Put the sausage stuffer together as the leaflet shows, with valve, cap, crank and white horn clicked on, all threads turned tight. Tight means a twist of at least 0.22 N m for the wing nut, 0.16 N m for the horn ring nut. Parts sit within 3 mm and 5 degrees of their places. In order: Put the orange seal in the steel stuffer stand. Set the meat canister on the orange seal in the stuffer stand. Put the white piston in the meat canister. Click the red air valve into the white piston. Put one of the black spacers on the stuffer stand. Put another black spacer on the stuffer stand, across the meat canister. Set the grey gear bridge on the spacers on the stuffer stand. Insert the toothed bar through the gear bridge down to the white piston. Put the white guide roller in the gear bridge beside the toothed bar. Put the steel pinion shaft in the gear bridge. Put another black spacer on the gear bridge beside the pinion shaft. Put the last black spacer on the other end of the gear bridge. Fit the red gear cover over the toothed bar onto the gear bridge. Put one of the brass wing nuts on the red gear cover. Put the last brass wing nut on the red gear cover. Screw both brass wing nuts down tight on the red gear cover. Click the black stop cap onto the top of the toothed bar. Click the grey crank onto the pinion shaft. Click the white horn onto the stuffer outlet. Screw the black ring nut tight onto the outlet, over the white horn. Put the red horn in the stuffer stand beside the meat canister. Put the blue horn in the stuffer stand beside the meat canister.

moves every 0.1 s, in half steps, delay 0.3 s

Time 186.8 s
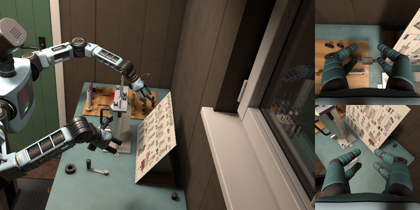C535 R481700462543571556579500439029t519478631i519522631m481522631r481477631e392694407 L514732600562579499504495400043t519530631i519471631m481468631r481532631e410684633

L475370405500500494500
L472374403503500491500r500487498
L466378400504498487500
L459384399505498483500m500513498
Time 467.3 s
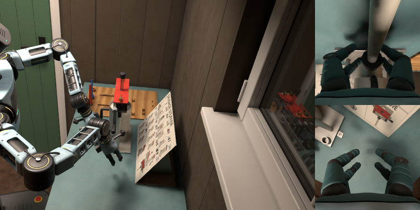C535 R481743484528594520557500418034t519475631i519525631m481525631r481475631e429686406 L455762548547588503494499600048t519532631i519468631m481482629r481540632e392676601

L499542524m500499500r500502500
L499558521m500503500r500508501
L500550503
L501532465r500506501e531516463
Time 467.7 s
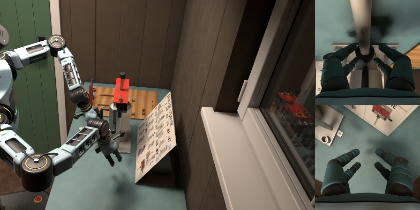C535 R480743483528594520557500418034t519475631i519525631m481525631r481475631e429686406 L454760552549587502496500600048t519532631i519468631m481470631r481523630e388674606

L499504449m500516499e531506460
L497478463m500511499e517488474
L496460484m500499500e501480493
L497448489m500494500r500495499
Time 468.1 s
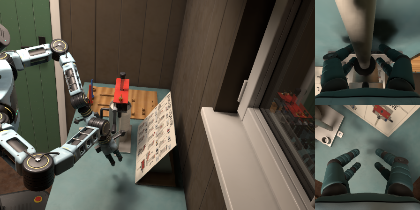C535 R481743484528594520557500418034t519475631i519525631m481525631r481475631e429686406 L455767551548588503495499600048t519532631i519468631m481470631r481531631e391678604

L497454506m500493501r500492499
L496470541m500495500r500489498
L495496557r500488498
L498520540r500495499
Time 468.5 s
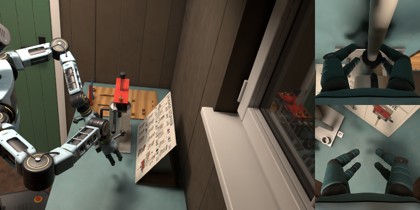C535 R481743484528594520557500418034t519475631i519525631m481525631r481475631e429686406 L455761548548588503494499600048t519532631i519468631m481472631r481540632e392676601

L497538517m500499500r500500501
L497550514r500503501
L500546497m500509500
L500530460m500512500
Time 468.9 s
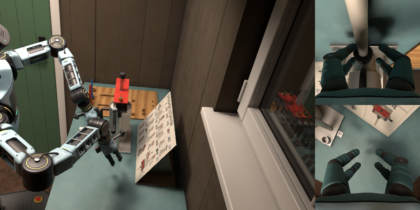C535 R480743484528594520557500418034t519475631i519525631m481525631r481475631e429686406 L455760553548588503495500600048t519532631i519468631m481462631r481529630e388674606

L499504446m500514500e531506460
L498478462m500508500
L497460483m500501500
L498448487m500497500r500495500
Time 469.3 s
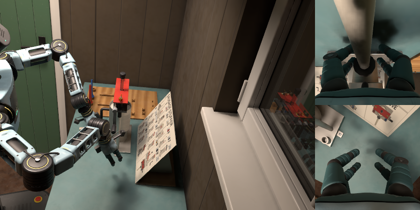C535 R481743484528594520557500418034t519475631i519525631m481525631r481475631e429686406 L455767551548588503495499600048t519532631i519468631m481467631r481532631e391679604

L497454506r500491499
L496470541r500489499
L496494555r500488499
L498520540r500495500
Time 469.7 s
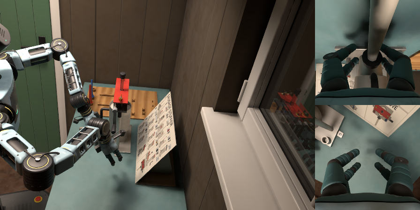C535 R481743484528594520557500418034t519475631i519525631m481525631r481475631e429686406 L455762548548588503494499600048t519532631i519468631m481470631r481540632e392676602

L499538518r500501500
L497550514e510522493
L500546497m500509500e517520483
L500528460m500512499e531518463
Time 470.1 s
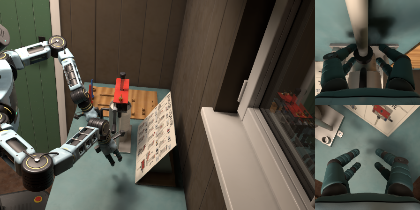C535 R480743484528594520557500418034t519475631i519525631m481525631r481475631e429686406 L455760553548588503495500600048t519532631i519468631m481462631r481529631e388675606

L499504446m500513499
L498478462
L497460483m500501500
L496448487m500498500r500495500
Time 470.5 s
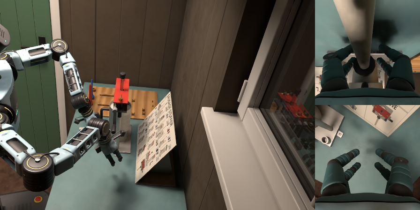C535 R481743484528594520557500418034t519475631i519525631m481525631r481475631e429686406 L455767551548588503495499600048t519532631i519468631m481467631r481532631e391678604

L497454506m500497500r500492499
L496470541r500489499
L498494557r500488499
L498520540r500495499
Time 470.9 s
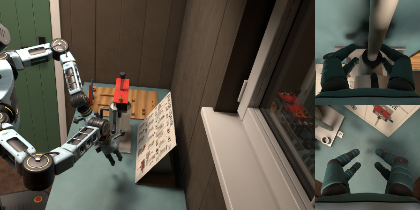C535 R481743484528594520557500418034t519475631i519525631m481525631r481475631e429686406 L455761548548588503494499600048t519532631i519468631m481470631r481540632e392676602

L499538518r500500501
L497550514r500503500
L500546497m500508500
L500530460m500512500e531518463
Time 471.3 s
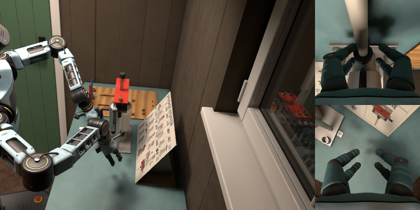C535 R480743484528594520557500418034t519475631i519525631m481525631r481475631e429686406 L455760554548588502495500600048t519532631i519468631m481463631r481529630e388675606

L499504446m500514500
L498478462m500508500
L497460483m500501500
L497450489m500497500r500495500
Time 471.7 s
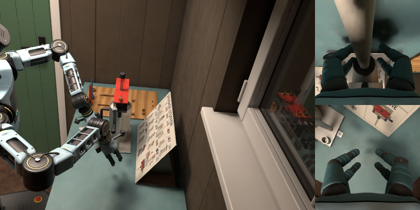C535 R481743484528594520557500418034t519475631i519525631m481525631r481475631e429686406 L456767551548588503495499600048t519532631i519468631m481467631r481532631e391679604

L497454506r500491500
L496470541r500489500
L496494555r500488499
L498520540r500494499
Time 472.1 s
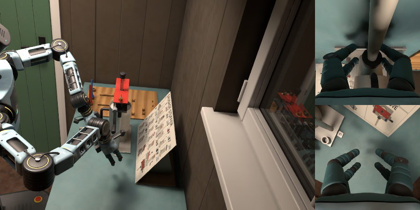C535 R481743484528594520557500418034t519475631i519525631m481525631r481475631e429686406 L456762548548588503494499600048t519532631i519468631m481470631r481540631e392677602

L499538518r500500499
L497550514r500503500e510522493
L500546497m500509500e517520483
L500530460m500512500
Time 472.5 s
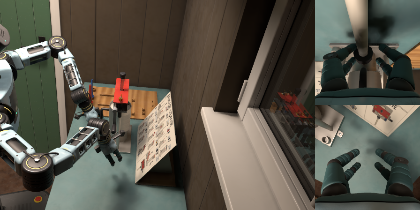C535 R480743484528594520557500418034t519475631i519525631m481525631r481475631e429686406 L455760554548588503495500600048t519532631i519468631m481462631r481529631e388675606

L499504446m500514499
L498478462m500507499
L497460483m500501500
L497448489m500497500r500495500
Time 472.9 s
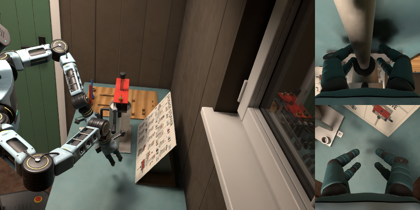C535 R481743484528594520557500418034t519475631i519525631m481525631r481475631e429686406 L456767551548588503495499600048t519532631i519468631m481467631r481532631e391679604

L497462497r500491500
L497494514r500489499
L497516525r500487499
L499518521r500488499
